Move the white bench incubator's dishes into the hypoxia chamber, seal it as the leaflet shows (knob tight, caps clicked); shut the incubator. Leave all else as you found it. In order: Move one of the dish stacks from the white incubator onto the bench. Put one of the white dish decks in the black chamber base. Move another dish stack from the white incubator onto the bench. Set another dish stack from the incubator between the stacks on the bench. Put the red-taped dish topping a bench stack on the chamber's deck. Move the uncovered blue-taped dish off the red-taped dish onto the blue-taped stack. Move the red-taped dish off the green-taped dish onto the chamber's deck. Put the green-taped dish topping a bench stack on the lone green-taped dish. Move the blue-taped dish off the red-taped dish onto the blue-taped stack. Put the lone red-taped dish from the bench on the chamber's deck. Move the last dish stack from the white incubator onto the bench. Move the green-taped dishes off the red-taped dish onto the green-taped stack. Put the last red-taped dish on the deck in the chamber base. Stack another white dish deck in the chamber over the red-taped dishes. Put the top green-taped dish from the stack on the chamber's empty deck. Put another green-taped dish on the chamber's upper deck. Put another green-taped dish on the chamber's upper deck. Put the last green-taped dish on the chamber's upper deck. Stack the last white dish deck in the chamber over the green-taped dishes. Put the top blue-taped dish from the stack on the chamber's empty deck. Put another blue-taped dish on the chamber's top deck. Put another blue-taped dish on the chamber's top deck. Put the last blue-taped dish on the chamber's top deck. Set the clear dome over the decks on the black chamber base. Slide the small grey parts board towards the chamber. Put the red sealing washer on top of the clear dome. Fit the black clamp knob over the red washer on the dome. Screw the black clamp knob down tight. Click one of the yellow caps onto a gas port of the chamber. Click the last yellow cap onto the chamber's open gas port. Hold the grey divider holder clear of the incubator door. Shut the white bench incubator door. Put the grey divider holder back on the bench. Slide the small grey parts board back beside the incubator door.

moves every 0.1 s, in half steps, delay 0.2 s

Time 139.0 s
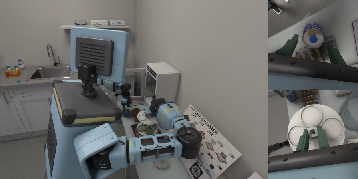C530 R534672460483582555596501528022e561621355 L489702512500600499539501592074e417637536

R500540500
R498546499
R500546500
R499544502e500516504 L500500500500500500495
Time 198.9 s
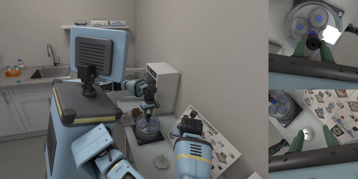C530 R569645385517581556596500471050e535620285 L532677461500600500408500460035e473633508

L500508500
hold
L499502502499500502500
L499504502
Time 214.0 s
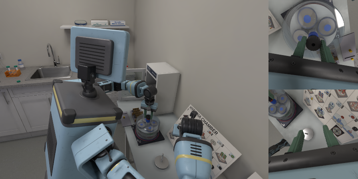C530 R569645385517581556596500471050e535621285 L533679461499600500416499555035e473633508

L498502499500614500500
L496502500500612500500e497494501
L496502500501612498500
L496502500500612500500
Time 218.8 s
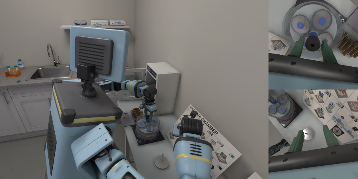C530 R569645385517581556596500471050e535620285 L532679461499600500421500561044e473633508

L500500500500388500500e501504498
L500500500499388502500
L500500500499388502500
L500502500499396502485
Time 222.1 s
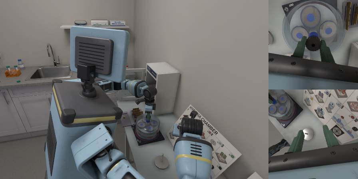C530 R569645385517581556596500471050e535620285 L533680461500600500545500589035e473631508

L498498504501612498500
L498498504501612498500
L498498504503612499500
L498498504502612496500e499490502
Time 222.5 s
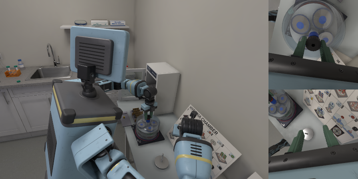C530 R569645385516581556596500471050e535620285 L533680461499600499597501526035e473631508

L498498504502612496500
L500498504502612496500
L500498504501612498500
L501498503501612498500e498492504
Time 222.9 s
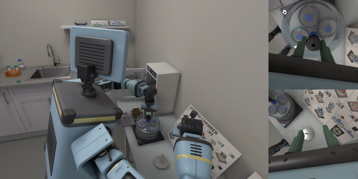C530 R569645385517581556596500471050e535620285 L532680461499600500584501446035e473630508

L501498503500612496500
L501498503500612496500
L501498503499612497500
L501498503501612498500e497494501
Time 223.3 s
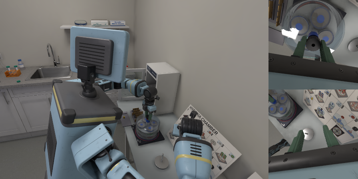C530 R569645385517581556596500471050e535621285 L532680461499600500516500401035e473629509

L501498503501604498510
L502498501499564497509
L500500500498524499500
hold
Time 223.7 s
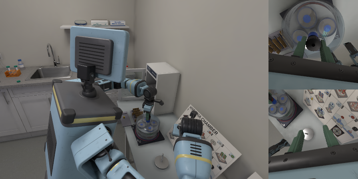C530 R569645385517581556596500471050e535620285 L533679461499600500452500412045e473629509

L500500500500492500500
L500500500502450501500
L500500500501408503500e500496500
L500500500499388502500
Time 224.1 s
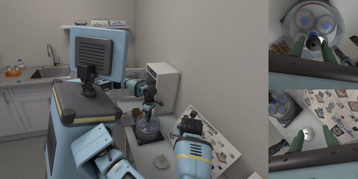C530 R569645385516581556596500471050e535620285 L532679461500600500462500408044e473629509

L500500500499384502500
L500500500499384502500
L500500500500384500500e500500500
L500500500500382500500
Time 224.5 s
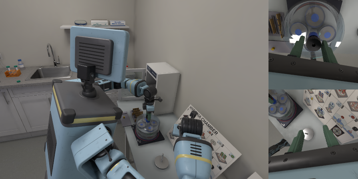C530 R569645385517581556596500471050e535620285 L532679461499600500544500410044e473629509

L500500500499382502500
L500500500499384502500
L500500500499384502500e500498500
L498500499499384502500
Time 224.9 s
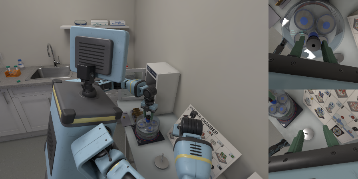C530 R569645385517581556596500471050e535620285 L532679461500600500594500465044e473630509

L500500500499384502500
L500500500499384502500
L500500500499384502500e500502500
L500500500499382502500
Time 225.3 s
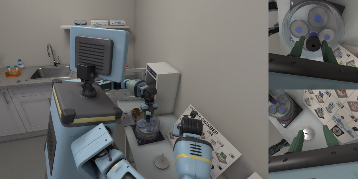C530 R569645385517581556596500471050e535620285 L532680461500600500587500549044e473631509

L500498500499382502500
L500500500499384502500
L500500500499384502500e500502500
L500500500499384502500
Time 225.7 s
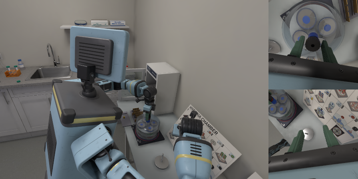C530 R569645385517581556596500471050e535620285 L532679461499600500508500600044e473632508

L500500500499384502500
L500500500499384502500
L500500500499384502500e500502500
L500500500500384500500
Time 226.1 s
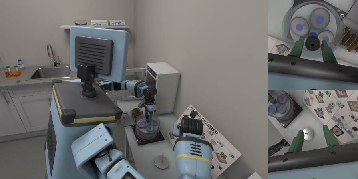C530 R569645385517581556596500471050e535620285 L532679461499600500437500578044e473633508

L500500500500382500500
L500500500499384502500
L500500500499392502478e501504498
L500500500499432502500
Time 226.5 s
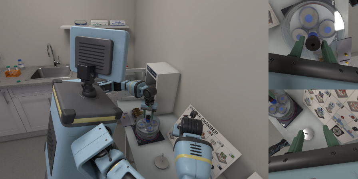C530 R569645385517581556596500471050e535620285 L532679461500600500400500492044e473635508

L500500500500474500500
hold
hold
hold
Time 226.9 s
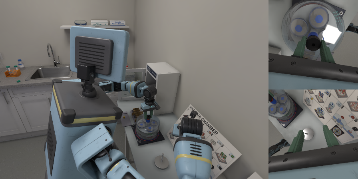C530 R569645385517581556596500471050e535620285 L532679461499600500408499462035e473635508

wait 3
L500502500
hold
hold
L500502500500544500500
L500502500501588498500
L500502500501606498500
L500502500501608498500e498490504
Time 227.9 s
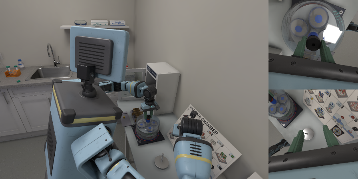C530 R569645385517581556596500471050e535620285 L532679461499600500400499492035e473635508

L500502500501608498500
L498502499501608498500
L498502499499608497500
L497502501499608497500e497492505
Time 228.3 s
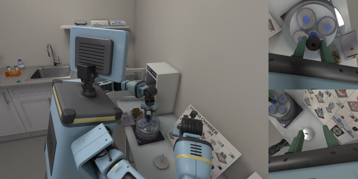C530 R569645385516581556596500471050e535620285 L533680461499600500419499558035e473633508

L497502501499608497500
L497502501501606498500
L497500501500606500500
L497500501500608500500e499492502
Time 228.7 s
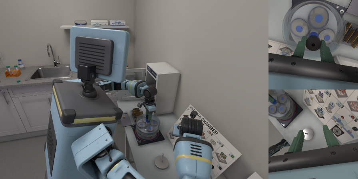C530 R569645385516581556596500471050e535621285 L533680461500600500485500599035e473632508

L496500503501608498500
L496500503501608498500
L496500503503606499500
L498500504503606499500e500492500
